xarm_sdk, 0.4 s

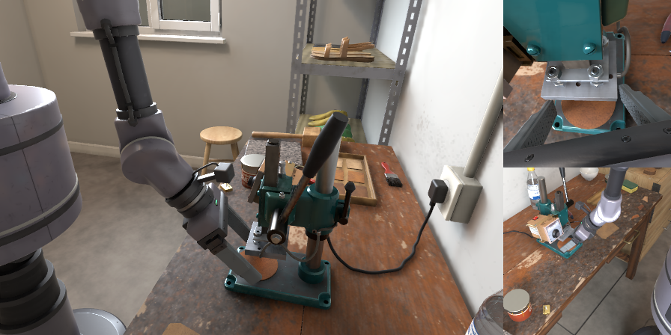R 102 -558 42, 26 -56 -79, -91 -42 0, 94. Camera -317 -715 447, 84 32 -45, 37 -93 3
arm.set_servo_cartesian([101.6, -557.7, 41.9, 179.9, -38.2, -64.8])
arm.set_gripper_position(724)

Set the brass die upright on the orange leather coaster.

arm.set_servo_cartesian([120.4, -503.9, 61.9, 180.1, -38.7, -61.6])
arm.set_gripper_position(554)
